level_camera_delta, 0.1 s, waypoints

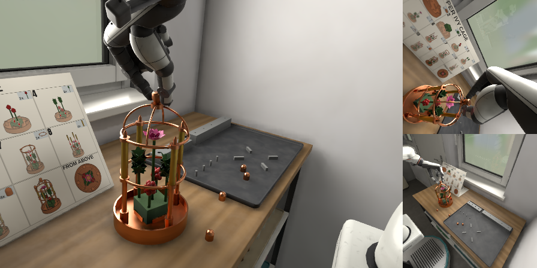R -71 128 515, 29 87 41, -80 -1 59, 9, tips 22 44 177, 23 84 179, 9 64 89, -14 61 80, -32 60 72. Base. Camera 412, 4 36 93, 99 -11 0

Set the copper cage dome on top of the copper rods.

R500496500500500500503t500498500i500503500m500500500r500500500l500500500 B500500500
